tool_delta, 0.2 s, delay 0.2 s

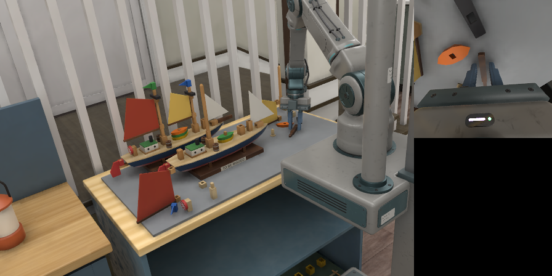R 267 677 1468, -9 98 -18, 89 0 -46, 25. Base. Camera 703, -6 42 91, 99 13 0

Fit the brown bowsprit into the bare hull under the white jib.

R500500500500500499475 B500500500
